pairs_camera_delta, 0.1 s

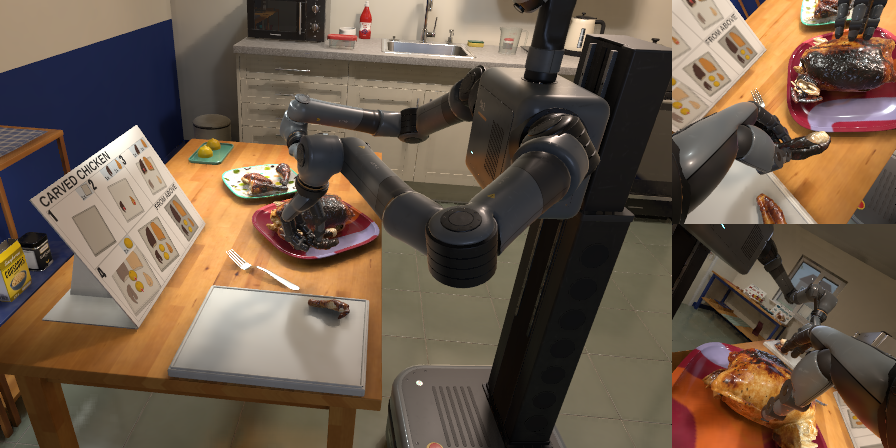R -54 -96 1329, 14 99 -5, 23 -8 -97, 87, tips 17 -4 124, 28 97 125, 6 102 124, -17 100 121. L -41 30 1081, 37 81 45, 84 -9 -53, 4, tips 16 -44 121, 25 -63 124, 6 -66 123, -14 -62 121. Base. Camera 1411, 5 -88 -48

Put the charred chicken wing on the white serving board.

R: position x=-8 y=+1 z=-2 rotation rx=-3.9 ry=-3.3 rz=-3.7 grip=+2 thumb thumb_x=+0 thumb_y=-2 thumb_z=-1 index index_x=+0 index_y=+2 index_z=+0 middle middle_x=+0 middle_y=-2 middle_z=+0 ring ring_x=+0 ring_y=+0 ring_z=+0 | L: position x=-14 y=+22 z=-39 rotation rx=-2.8 ry=+8.5 rz=+1.8 grip=-4 thumb thumb_x=+6 thumb_y=-24 thumb_z=-13 index index_x=-2 index_y=+21 index_z=-8 middle middle_x=+0 middle_y=+9 middle_z=-3 ring ring_x=+0 ring_y=+1 ring_z=+0 | base forward=+0 left=+0 turn_left=+0.0
